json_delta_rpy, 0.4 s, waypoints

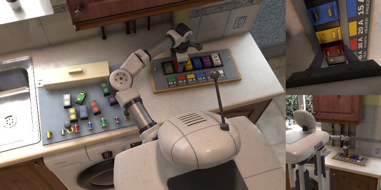R 741 -219 47, 0 -1 -100, -99 13 0, 61. Base. Camera -58 200 1252, 49 -14 -86, -30 -95 -1

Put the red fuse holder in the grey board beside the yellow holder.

{"arm": {"position": {"x": 0.0, "y": -0.1, "z": -0.2}, "grip": 0.69}, "base": {"forward": 0.1, "left": 0.0, "turn_left": 0.0}}
